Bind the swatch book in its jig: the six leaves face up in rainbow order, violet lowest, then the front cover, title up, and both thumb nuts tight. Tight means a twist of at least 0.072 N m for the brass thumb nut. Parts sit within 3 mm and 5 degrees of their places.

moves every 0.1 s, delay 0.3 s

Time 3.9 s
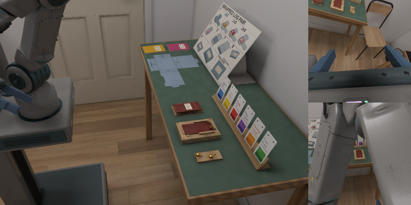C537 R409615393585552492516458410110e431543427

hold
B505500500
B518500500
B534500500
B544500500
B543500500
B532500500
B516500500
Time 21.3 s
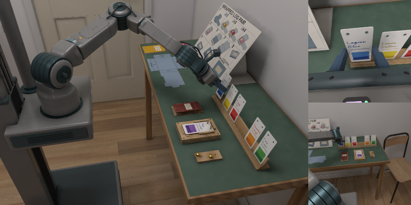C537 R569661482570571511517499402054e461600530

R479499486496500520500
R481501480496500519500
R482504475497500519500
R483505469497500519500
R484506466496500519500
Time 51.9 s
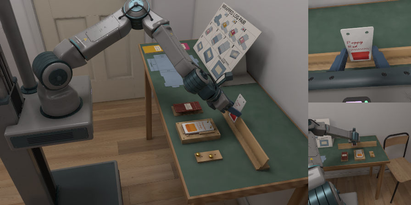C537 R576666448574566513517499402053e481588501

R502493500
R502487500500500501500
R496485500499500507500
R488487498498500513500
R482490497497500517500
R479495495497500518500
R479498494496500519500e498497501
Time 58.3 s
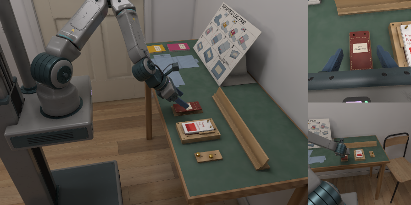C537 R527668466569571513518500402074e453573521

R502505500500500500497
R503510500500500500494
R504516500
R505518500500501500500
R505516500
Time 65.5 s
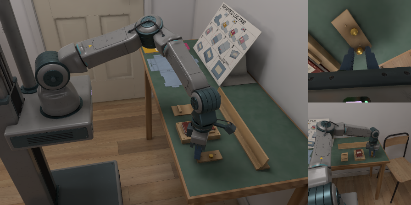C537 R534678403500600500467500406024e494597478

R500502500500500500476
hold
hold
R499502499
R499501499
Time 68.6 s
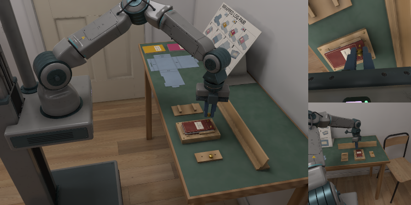C537 R547665439500600500600500498013e482580492

R500500500500499500500
hold
R500501500
R500506501
R500512501
R500514500
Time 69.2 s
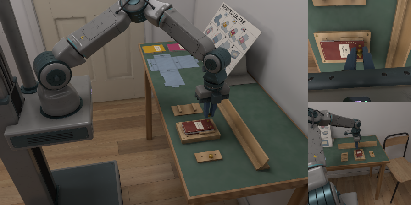C537 R547665439500600500597500525013e481577490

R500512500
R499509501
R500507501500502500500
R500504500500514500500e502508505
R500502500500529500500e502511509
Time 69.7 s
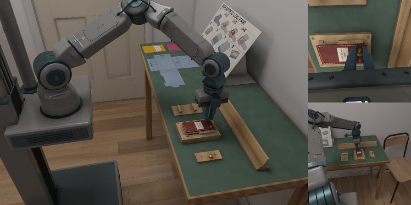C537 R547669439500600500597500524013e483579490

R500502501500543500500
R500502501501553500500
R500502501501557500500e503516510
R500502501501557500500
R499502501500557500500
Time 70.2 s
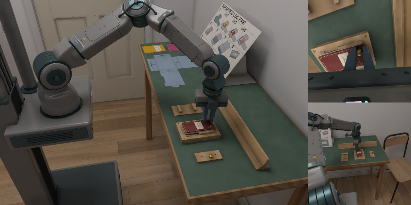C537 R547671439500600500599500489013e483583492

R499502501501558500500
R499502501501558501500e503516507
R499502501501558501500
R499502501501558501500
R499502501501558500500e502514506
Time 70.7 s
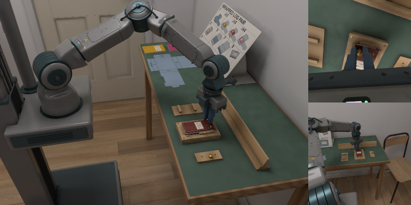C537 R547671439501600500543499410013e484589497

R499502502501557500500
R499502502501557500500
R499502502501558501500e502513504
R499502502501558501500
R498502502501558500500
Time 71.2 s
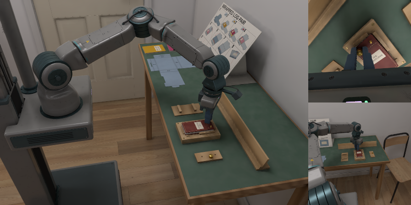C537 R548671438501600500445500416013e485596500

R498502502501558500500e501511504
R498502502501557501500
R499502502501557501500
R499502502501558500500e501511503
R499502503501558500500
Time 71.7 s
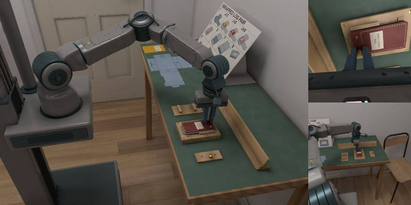C537 R547671438501600499400501493013e486601502

R499502503501558500500
R499502503502557501500e501508501
R499502503502557501500
R499502503501556500500
R499502502501550500500e500507502
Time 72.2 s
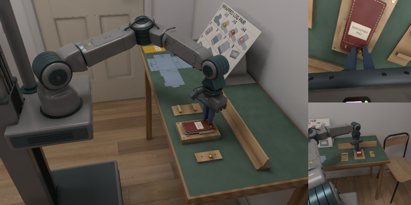C537 R547671438501600499442501581013e486606503

R499502502501540500510
R499502502501524501508
R499502502
R500500500501502500500
R500500500501498500500
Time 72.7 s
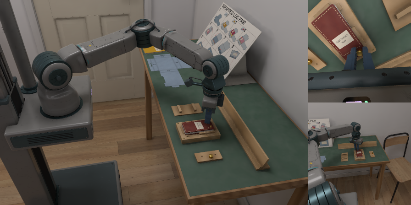C537 R547671439501600499531501595013e487609503

R500500500500485500500
R500499500500470500500e500499500
R500499500500457500500
R500500499500448500500
R500500500500444499500e499493499
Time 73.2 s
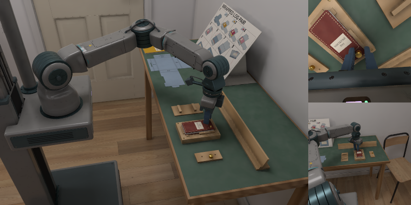C537 R547671439500600500537500593021e487609503

R500500500499443500500
R500499500499443500500
R501499500500443500500e499492498
R500499500500443500500
R500499500500443500500
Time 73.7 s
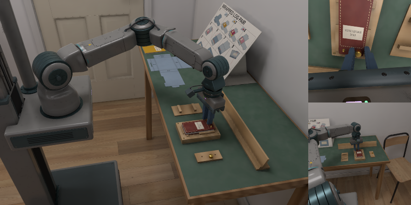C537 R547671439500600500460500592021e486606503

R500499500499443499500e499492499
R500500499500443500500
R500499500499443500500
R500499499500443500500e498489497
R500499500500443500500
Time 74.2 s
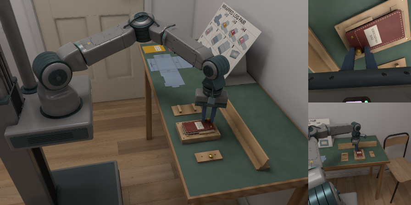C537 R547671439500600500400500504021e486601502

R501500500500443500500
R500499500500443499500e498490497
R500499500499443499500
R500499500499443500500
R500499500500443500500
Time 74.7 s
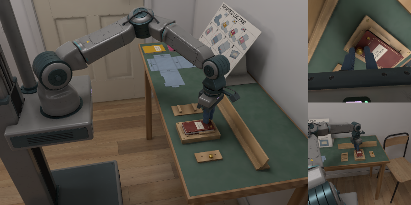C537 R547671439499600500445500417021e485596499

R500499499500443500500e498488494
R500500499499443500500
R500500501499443500500
R500499500500444500500
R500499499500444500500e498487491
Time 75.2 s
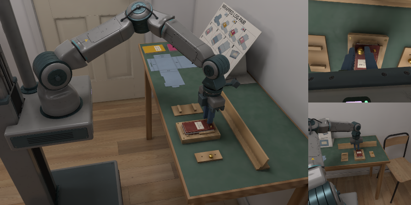C537 R547671439500600500533500406021e484590497

R500499499500444500500
R500499500499451500500
R500499500499461500500
R500500500500477500500
R500500500
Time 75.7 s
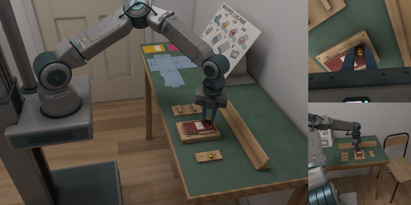C537 R547671439500600500597500478021e483583492

R500500500500499500500
hold
R500500500500500500479
hold
hold
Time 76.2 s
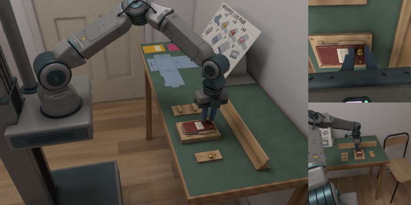C537 R547670439500600500597500525021e483580490

hold
R500500500500503500500
R500500500500515500500e501506505
R500500500500529500500
R500500501501543500500
R500501500501552500500
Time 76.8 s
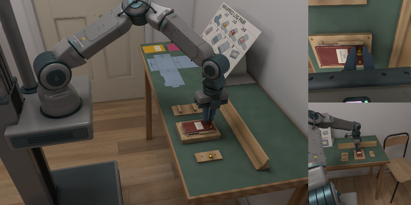C537 R547671439500600500597500523013e483580490

R499501500501556500500e503516511
R499501500500557500500
R499501500500557500500
R498502500501557501500
R498502501501557501500e502514507
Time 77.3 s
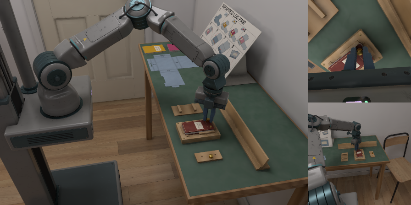C537 R547670439500600500587500450013e484585494

R498502501501557501500
R498502501501557501500e501515508
R498502502501557501500
R498502502501557501500
R498502502501557501500e501512505
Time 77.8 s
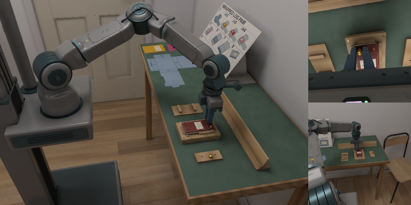C537 R548670439500600500502500400013e485592498

R498502502501557500500
R498502503501556500500
R498502503501556501500e501511504
R498502503502557501500
R499503502502557501500e502512502
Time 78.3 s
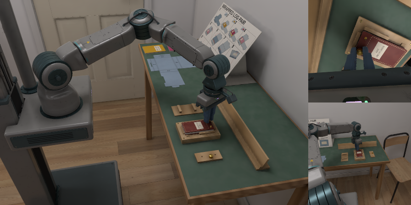C537 R548670438500600500422500438013e486598501

R499503502501557500500
R499503502501557501500
R499503502501557501500e501510502
R500503502502557501500
R500503502501557501500
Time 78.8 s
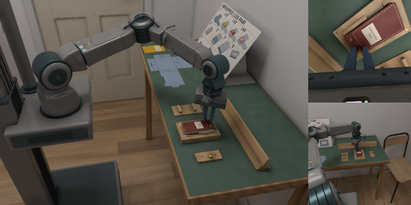C537 R547670438501600500406501533013e486603502

R500503502501557500500e501510502
R500502502501556500500
R500502502501549500500
R500502502501539500510
R500502502501523500508
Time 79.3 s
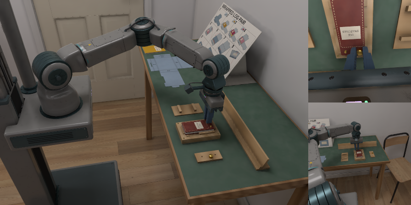C537 R547670439500600499489501599013e487607503

hold
hold
R500500499500497500500
R500500500500485500500e500501500
R500500499500471500500
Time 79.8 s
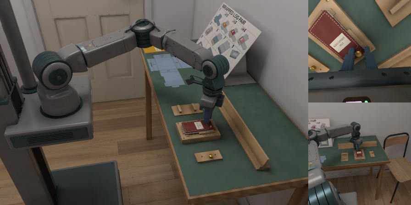C537 R547671439500600500545500589021e487609504

R500500499500457500500
R500499500499448500500e499495500
R500500500499444500500
R500500501499443500500e499495500
R500499500500443500500
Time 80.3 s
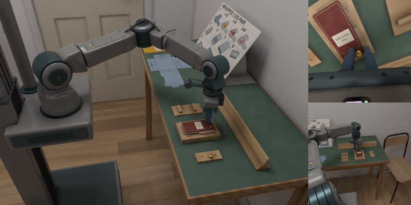C537 R547671439500600500509500600021e487608503

R500499500500443500500e499493499
R500500499500443500500
R500500500499443500500
R500499500499443500500e498491499
R499500500499443500500
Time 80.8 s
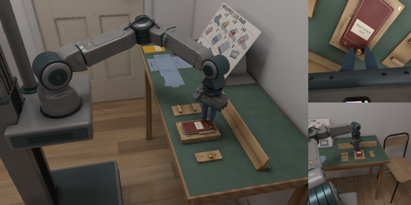C537 R547671439500600500427500568021e486604502

R500500499500443500500e499492497
R500499499500443500500
R500500500500443500500
R500499500500443499500e499490497
R500500500500443499500
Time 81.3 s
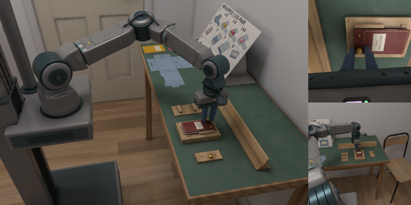C537 R547671439500600500404500474021e486600501

R500500500499443500500
R500499500499443500500
R500499500500443500500e498489495
R500499500500443500500
R500500500499443500500
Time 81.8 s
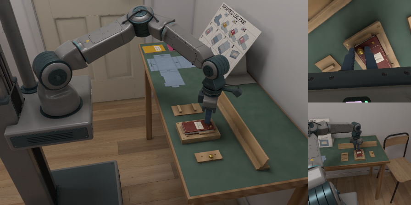C537 R547671439500600500472500404021e485594499

R501499499499443500500
R500500499500443500500e498488492
R500500500500443500500
R500499500500445500500
R500499500499451500500
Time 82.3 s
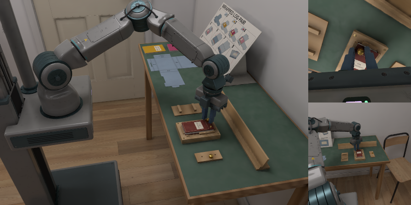C537 R547671439500600500575500433021e484587496

R500499499499461500500
R500500500500477500500e499496498
hold
hold
R500500500500500500500
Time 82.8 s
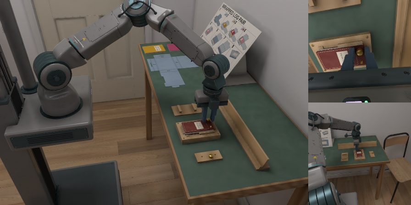C537 R547671439500600500599500517021e483581491

hold
hold
R500500500500500500479
hold
hold
hold
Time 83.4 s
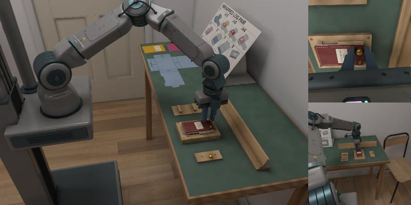C537 R547671439500600500597500525021e483581491

R500500500500503500500
R500500500500515500500
R500500500500529500500
R499501501500543500500
R499501501501552500500e502514510
R499501501501556500500
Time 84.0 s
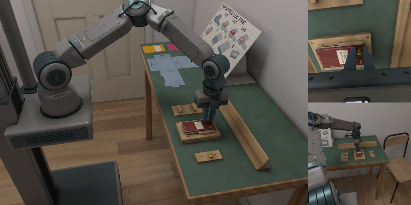C537 R547671439500600500599500511013e483581491

R499502501501557500500
R499502501501557500500
R499502501501557501500e503516508
R499502501501557501500
R499502501501557501500
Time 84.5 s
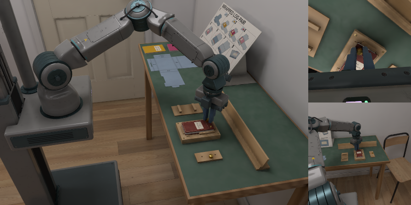C537 R547671439500600500567500426013e484587496

R498502501501557500500e501514507
R498502502501557500500
R498502502501557501500
R498502502501557501500
R498502502501557501500e502514505
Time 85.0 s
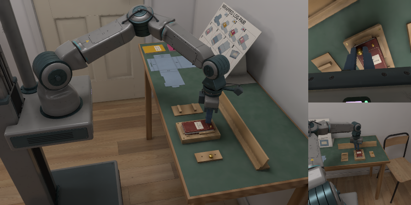C537 R548671439501600500472500404013e485594499

R499502502501557501500
R499502502501557501500
R499503502501556501500e501511503
R499503503501556500500
R499503503501557500500
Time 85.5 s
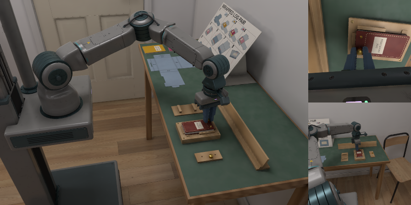C537 R547671438501600499404500474013e486600501

R499503503501557501500e501510502
R499503502502557501500
R499503502502557500500e502511501
R499503502501557500500
R499503502501557501500
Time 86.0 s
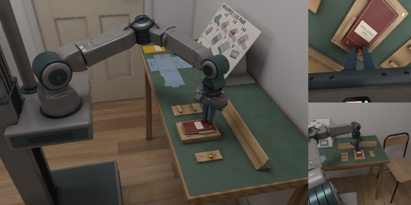C537 R547671438500600499427501568013e486605503

R499503502501556501500e501506500
R499503502501549501500
R499503502501539500510
R499503502501523500508e501504500
hold
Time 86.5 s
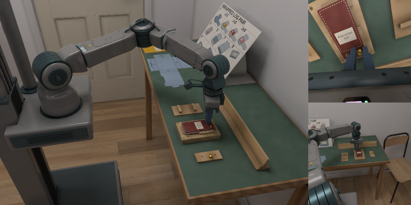C537 R547671438500600499518501598013e487608503

hold
R500499500500497500500
R500500500500485500500
R500500500500471500500
R500500499500457500500e500497499
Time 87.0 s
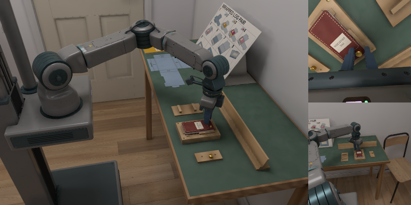C537 R547671439500600500545500590021e487610504

R500499500500448500500
R500500500500444500500
R500499500499443500500e499494500
R500500500499443500500
R500500500500443500500
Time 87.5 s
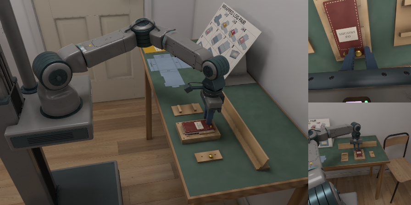C537 R547671439500600500489500599021e487608503

R500499499500443500500e499492498
R500499499500443500500
R500500501499443499500
R500500500499443499500e499492499
R500500500500443500500
